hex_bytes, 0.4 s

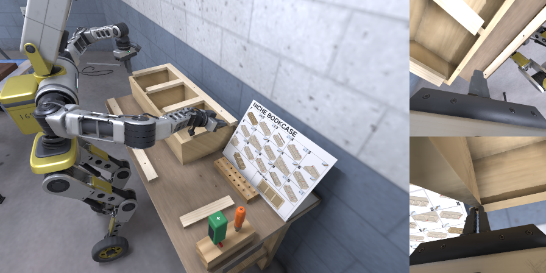R 87 652 831, 73 50 46, -53 0 85, 6. L -408 556 1167, -1 100 0, -55 0 -84, 0. Base. Camera 810, 0 66 75, 100 -1 0

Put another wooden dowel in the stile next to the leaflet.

82B7FC7B6800800800FFF800800800800800800FFF800800800
